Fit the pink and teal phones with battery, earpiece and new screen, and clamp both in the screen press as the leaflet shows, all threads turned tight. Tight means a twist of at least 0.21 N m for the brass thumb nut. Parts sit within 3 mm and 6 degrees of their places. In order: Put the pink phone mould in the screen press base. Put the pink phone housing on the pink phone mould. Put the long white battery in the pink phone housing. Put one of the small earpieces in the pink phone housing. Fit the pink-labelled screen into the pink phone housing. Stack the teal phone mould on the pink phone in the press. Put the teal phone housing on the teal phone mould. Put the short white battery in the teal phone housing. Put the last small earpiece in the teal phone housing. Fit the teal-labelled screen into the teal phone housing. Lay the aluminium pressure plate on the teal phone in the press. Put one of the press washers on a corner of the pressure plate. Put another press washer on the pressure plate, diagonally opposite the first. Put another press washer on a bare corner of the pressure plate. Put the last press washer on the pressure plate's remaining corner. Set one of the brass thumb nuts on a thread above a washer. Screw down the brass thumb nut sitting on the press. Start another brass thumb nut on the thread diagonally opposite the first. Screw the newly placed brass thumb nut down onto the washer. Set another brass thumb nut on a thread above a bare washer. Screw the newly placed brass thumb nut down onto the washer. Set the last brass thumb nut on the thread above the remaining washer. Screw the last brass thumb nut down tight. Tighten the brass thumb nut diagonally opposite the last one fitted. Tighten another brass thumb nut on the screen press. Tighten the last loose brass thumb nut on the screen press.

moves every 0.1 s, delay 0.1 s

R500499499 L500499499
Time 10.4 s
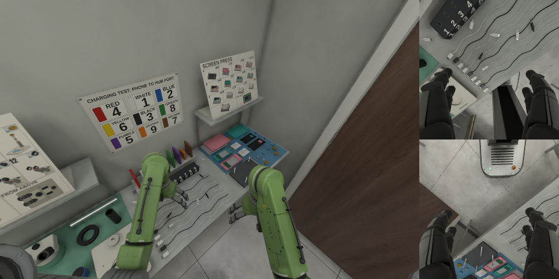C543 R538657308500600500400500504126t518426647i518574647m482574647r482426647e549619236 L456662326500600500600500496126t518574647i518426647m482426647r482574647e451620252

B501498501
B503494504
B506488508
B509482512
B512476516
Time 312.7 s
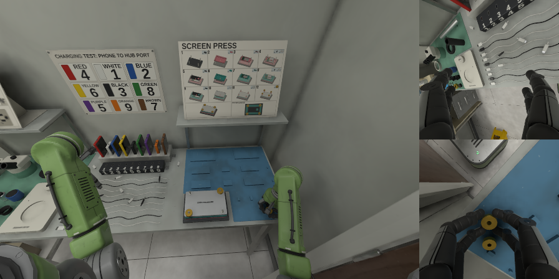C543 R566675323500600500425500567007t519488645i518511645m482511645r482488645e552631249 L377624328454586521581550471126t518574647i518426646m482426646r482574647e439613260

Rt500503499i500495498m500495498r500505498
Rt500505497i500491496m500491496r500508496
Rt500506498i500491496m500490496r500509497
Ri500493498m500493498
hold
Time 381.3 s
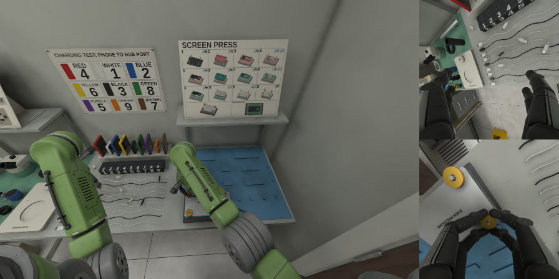C543 R477662337500600500426500567001t519491645i518508645m482507644r482493644e522606275 L377624328454586521582550471126t518574647i518426646m482426646r482574647e439612259

R500498498500559500500
R500498498500559500500e500498500 Le500499501
R500498498501559500500
R500498498501559500500
R500498498500558500500
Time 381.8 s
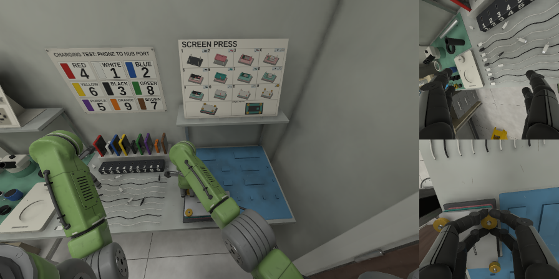C543 R477661337501600500524500597001t519491645i518508645m482507644r482493644e522601275 L377623328454586521582550471126t518574647i518426646m482426646r482574647e439611259

R500498498500558501500
R500498499501559500500
R500498499500559500500
R500498499500554500500
R500498499500535500500
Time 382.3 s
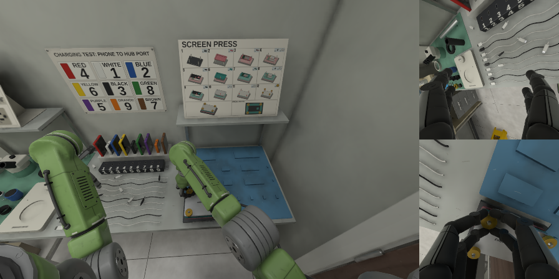C543 R477661338500600499596500526001t519491645i518508645m482507644r482493644e522596275 L377623328454586521582550471126t518574647i518426646m482426646r482574647e439611259

Re500525500
Re500525500
hold
Rt500506497
Rt500503498i500494497m500494497r500506497
R500498499501497500500t500497500i500501500m500502500r500498500e500507500 Le500499501
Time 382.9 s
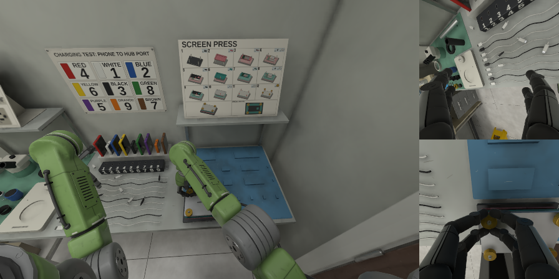C543 R477661338500600499600500506001t519491645i518509645m482507644r482493644e522596275 L377623328454586521582550471126t518574647i518426646m482426646r482574647e439611259

R500498499501492501500t499493502i500507502m500508502r500492502e500510500
R501498499500486501500t499493502i500507502m500508502r500491502e500513501 Le499500501
R502499499500469500500t500494502i500506501m500508502r500491502
R501500499500452500500t500498501r500496501
R501501499500444500500i500501500m500502500r500499500
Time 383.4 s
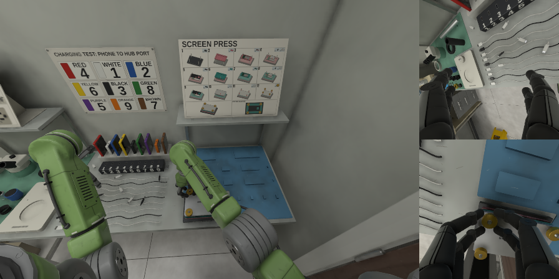C543 R477661338500600500587500549017t518483647i518517647m482517647r482483647e522602275 L377623328454586521582550471126t518574647i518426646m482426646r482574647e439611259

R501500499500442500500m500499500r500501500
R502500498500442500500i500499500
R501499498500442500500e499512502 Le500499501
R501499499500442500500
R501500499500442500500
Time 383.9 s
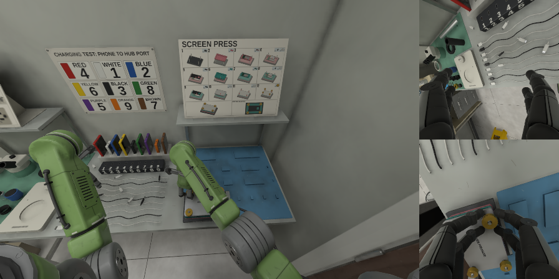C543 R477661337500600500501500600017t518484647i518516647m482516647r482484647e522607276 L377623328454586521582550471126t518574647i518426646m482426646r482574647e439611259

R501500499500442500500
R501499499500442500500
R501499499500442500500
R501499500500442500500e498512503 Le500500500
R501499499500442500500
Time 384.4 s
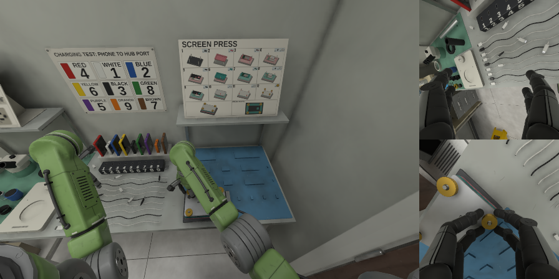C543 R477661338500600500413500550016t518484647i518516647m482516647r482484647e521612276 L377623328454586521582550471126t518574647i518426646m482426646r482574647e439611259

R501500499500443500500
R500500499500443500500
R501499499500442500500
R501499499500442500500
R501499499500442500500e498511503 Le501500501
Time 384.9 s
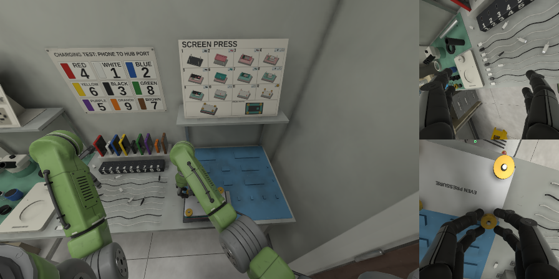C543 R477661338500600500414500449016t518484647i518516647m482516647r482484647e521617277 L377623328454586521582550471126t518574647i518426646m482426646r482574647e440611259

R501499499500442500500
R501499499500442500500
R501500499500443500500
R501499499500442500500e499503502
R501500499500442500500e500500501
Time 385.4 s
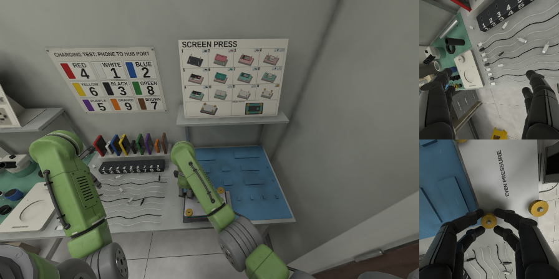C543 R477661338500600500502500400016t518484647i518516647m482516647r482484647e520621278 L377623328454586521582550471126t518574647i518426646m482426646r482574647e440611259

R501499499500442500500e500499501
R501499499500442500500e500501500
R501499499500442501500e500500501
R500500499500443501500
R501499499500446500500
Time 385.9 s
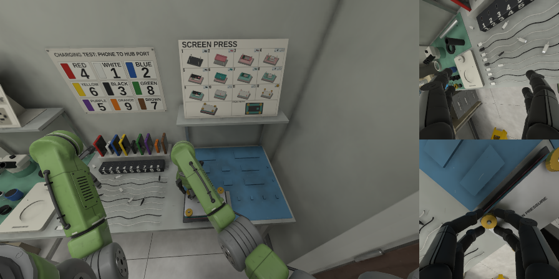C543 R477661338500600500588500452016t518484647i518516647m482516647r482484647e520622278 L377623328454586521582550471126t518574647i518426646m482426646r482574647e440611259

R501499499500465500500
hold
hold
R501499499501500500500
hold
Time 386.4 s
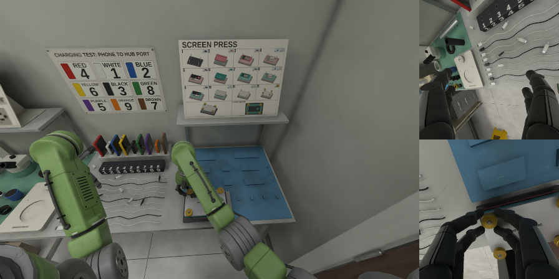C543 R477661338500600500598500481016t518484647i518516647m482516647r482484647e520623278 L377623328454586521582550471126t518574647i518426646m482426646r482574647e440611259

hold
R501499499500502500500t500504499i500497500m500497500r500503500
R501499499500503500500t500505499i500495500m500495500r500505500
R501500499500507500500t500502499i500498499m500499499r500501499
R501500499500514500500t500505499i500493498m500494498r500506498
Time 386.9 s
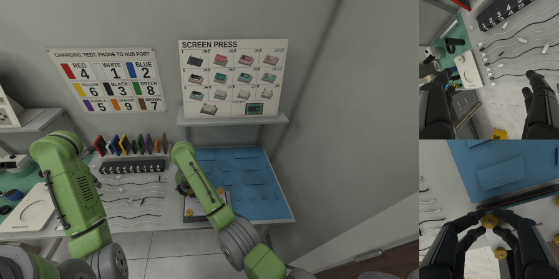C543 R477661338500600500597500476010t518487646i518513647m482513646r482487646e520622278 L377623328454586521582550471126t518574647i518426646m482426646r482574647e440611259

R501499499500531500500t500508497i500489495m500489495r500511495
R501499498500548500500t500505498i500494498m500493498r500507498
R501499498500556500500t500504498i500495498m500495498
R500499499500558500500t500504498i500495498m500494498r500505498
R500499499501558500500t500505498i500493497m500493497r500507497
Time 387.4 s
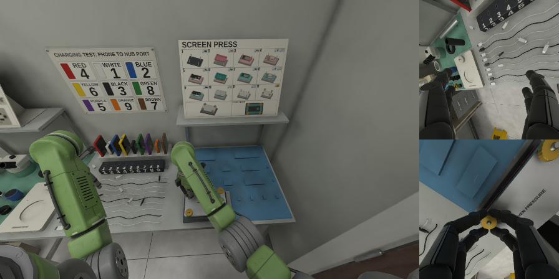C543 R477661338500600500549500413002t519490645i518509645m482509645r482491645e520619277 L377623328454586521582550471126t518574647i518426646m482426646r482574647e440611259

R501499498501558500500t500506497i500491496m500491496r500509496
R501498499500558500500t500507497i500490495m500490495r500510495
R501499499500558500500t500508497i500489495m500489495r500512495
R501498499500558500500
R501498499500558500500i500489495m500488495r500512495
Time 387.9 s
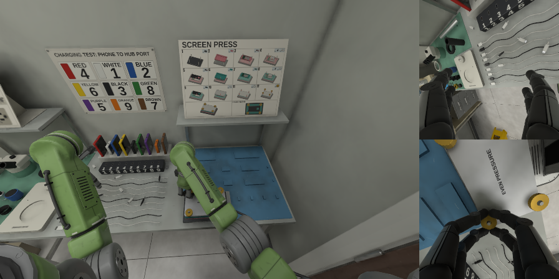C543 R477662337500600500448500415000t519492645i518507644m482508644r482492645e521613276 L377623328454586521582550471126t518574647i518426646m482426646r482574647e440611259

R501498499500557500500t499508497i500488495e500493500
R501498499501557500500i500489495
R501499499501558500500t499507498i500490496m500490496r500511496
R501499499500558500500t499505498i500492497m500492497r500509497
R501499498500558501500t499503498i500494497m500494497r500507497
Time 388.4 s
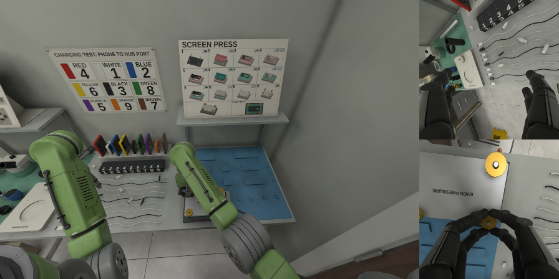C543 R477661338501600500400501503000t519493645i518508645m482508645r482492645e522609276 L377623328454586521582550471126t518574647i518426646m482426646r482574647e440611259

R501499498500558501500t499502499i500496498m500496498r500504498
R501499498500558500500t499501499i500498499m500498499r500502499
R501499499500558500500t499500500i500499500m500498500
R500499499500558500500t500501499i500497499m500496499r500503499e500495501
R501499499500558500500t500503499i500495498m500493498r500505498e500500501
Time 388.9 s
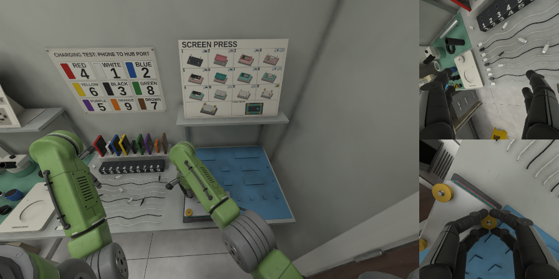C543 R477661338500600500453500588002t519491646i518509645m482510646r482491645e522603275 L377623328454586521582550471126t518574647i518426646m482426646r482574647e440611259

R501499499500558500500i500494498m500493497e500502501
R501499499500558500500i500494497m500493497
R500499498500558500500i500495498m500495498e500501500 Le500499501
R500499498501558500500t499502499i500497498m500496498r500503498
R501499498501558500500t499501500i500498499m500497499r500502499e500502500
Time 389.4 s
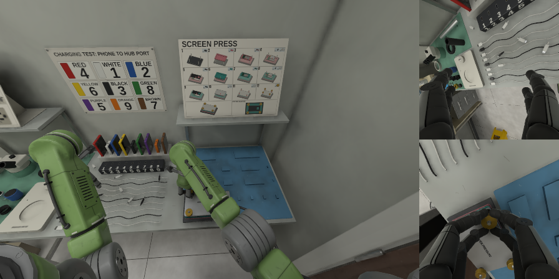C543 R477661338500600500554500584001t519492645i518508645m482509645r482492645e522603275 L377623328454586521582550471126t518574647i518426646m482426646r482574647e439611259

R501499498500558500500m500497499
R501499499500558500500m500496499e500499501 Le499500501
R501499499500554500500e500500500
R501499498500535500500m500497499r500501500
Rt500500499i500499500m500498499
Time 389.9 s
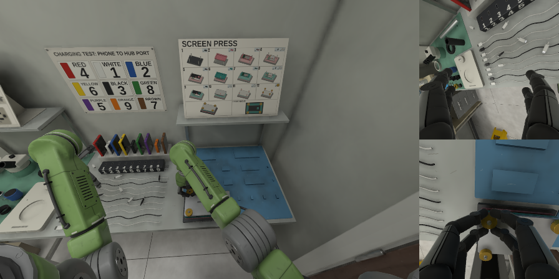C543 R477661338500600499600500507002t519491646i518509645m482509646r482491645e522602275 L377623328454586521582550471126t518574647i518426646m482426646r482574647e439611259

Rm500499500r500499500
Rt500499500i500501500
Rt499500500i500499500r500501500
R500499499501499500500t500501500i500499500m500499500r500501500
R500499499501497500500t499500500i500501500m500501500r500500501
R501499498500493500500t500499500r500499500
R501500499500486501500t500497500i500502500m500502500r500498500
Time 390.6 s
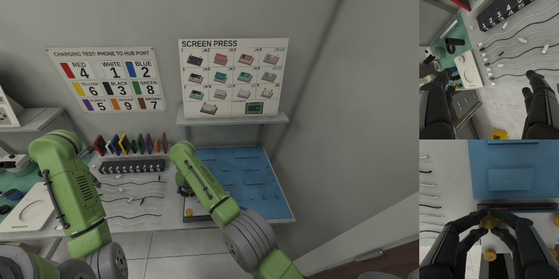C543 R477661338500600500600500509004t519490646i518510646m482510646r482490646e522602275 L377623328454586521582550471126t518574647i518426646m482426646r482574647e439611260

R501500499500468500500t500497500i500502500m500503500r500497500
R501499499500451500500t500494500i500505500m500506500r500494500
R501500499500443500500t500493500i500506500m500508500r500493500e499512502 Le500499501
R501500499500441500500t500495501i500506500
R501500499500441500500i500503501m500503501r500497501
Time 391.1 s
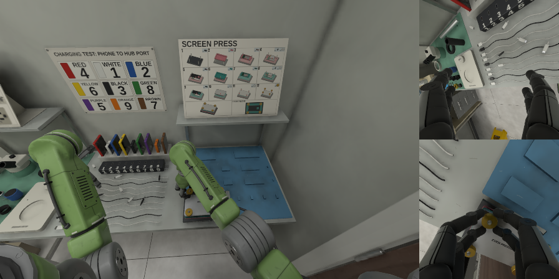C543 R477661338500600500568500574017t519483646i518516646m482516646r482484646e522607275 L377623328454586521582550471126t518574647i518426646m482426646r482574647e439611260

R500499499500441500500
R501499499500442500500e498511503 Le500499501
R501499499500442500500i500499500
R501499499500441500500
R501500499499441500500
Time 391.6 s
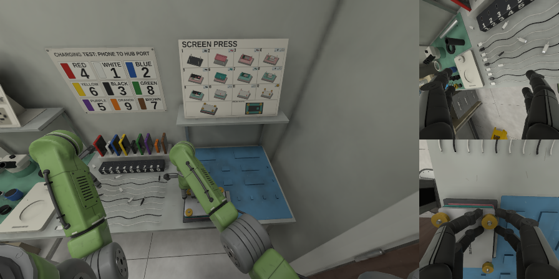C543 R477661338500600500468500595021t519482647i518518647m482518647r482482647e521612276 L377623328454586521582550471126t518574647i518426646m482426646r482574647e440611259

R501500499499441500500
R501500499500441500500e498512503 Le500500500
R501499499500441500500
R501499499500442500500
R501499499500442500500
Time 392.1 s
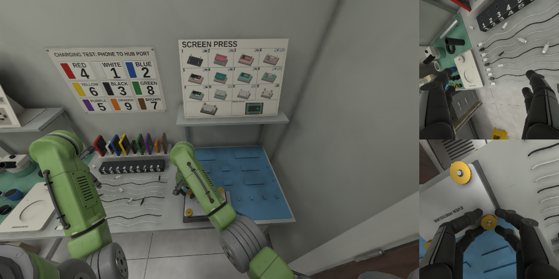C543 R477661337501600500401501516020t519482647i518518647m482518647r482482647e521617277 L377623328454586521582550471126t518574647i518426646m482426646r482574647e440611259

R501499499500442500500
R501499499500441500500
R501500499500441500500
R501500499500441500500
R500499499500442500500e500502502
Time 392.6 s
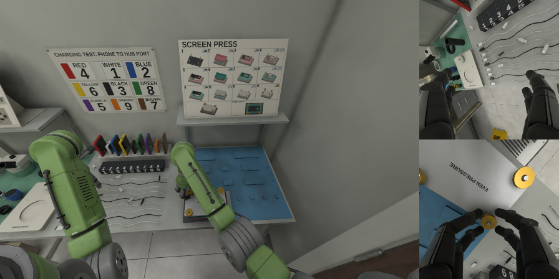C543 R477661338500600500438500422020t519482647i518518647m482518647r482482647e520621278 L377623328454586521582550471126t518574647i518426646m482426646r482574647e440611259

R501499499500442500500
R501499499500442500500
R501500499500441500500
R501499499500441500500
R501499499500441500500
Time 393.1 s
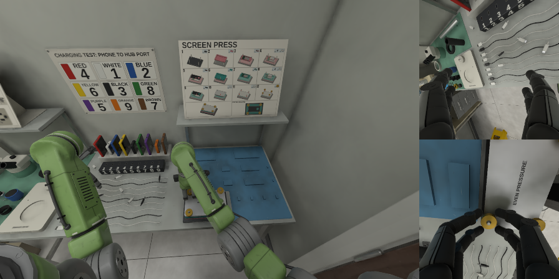C543 R477662338500600500539500408020t519482647i518518647m482518647r482482647e520624278 L377624328454586521582550471126t518574647i518426646m482426646r482574647e440612259

R501499499500442501500
R501500499500442501500
R501499499500445500500
R501499499500465500500
R501499499500487500500
